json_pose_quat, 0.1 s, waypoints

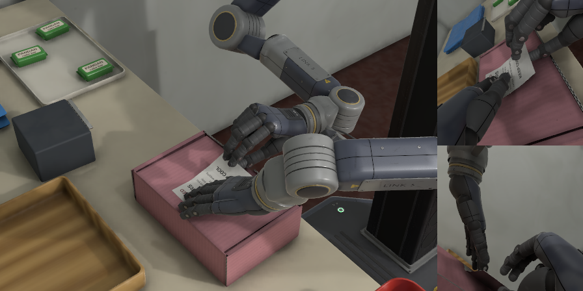R 476 5 105, 87 -14 -48, 48 0 87, 13, tips 15 33 124, 23 61 126, 6 61 125, -10 40 66, -22 39 60. L 539 107 67, -1 4 -100, -26 96 4, 30, tips 55 -104 74, 27 -144 97, 7 -154 101, -18 -145 97, -40 -123 85. Base. Camera 979 613 846, -45 -59 -67, -79 61 0
{"right": {"position": [0.476, 0.005, 0.105], "rotation": [0.400, 0.632, 0.583, 0.316], "gripper": 0.013, "thumb": [0.015, 0.033, 0.124], "index": [0.023, 0.061, 0.126], "middle": [0.006, 0.061, 0.125], "ring": [-0.010, 0.040, 0.066], "little": [-0.022, 0.039, 0.060]}, "left": {"position": [0.539, 0.107, 0.067], "rotation": [0.003, 0.132, -0.991, -0.019], "gripper": 0.030, "thumb": [0.055, -0.104, 0.074], "index": [0.027, -0.144, 0.097], "middle": [0.007, -0.154, 0.101], "ring": [-0.018, -0.145, 0.097], "little": [-0.040, -0.123, 0.085]}, "base": [0.000, 0.000, 0.000]}

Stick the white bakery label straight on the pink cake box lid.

{"right": {"position": [0.470, -0.005, 0.106], "rotation": [0.410, 0.633, 0.575, 0.317], "gripper": 0.014, "thumb": [0.014, 0.033, 0.124], "little": [-0.021, 0.039, 0.060]}, "left": {"position": [0.539, 0.108, 0.064], "rotation": [0.005, 0.141, -0.989, -0.033], "gripper": 0.027, "thumb": [0.056, -0.104, 0.075], "middle": [0.003, -0.147, 0.109], "ring": [-0.017, -0.145, 0.098]}, "base": [0.000, 0.001, 0.000]}
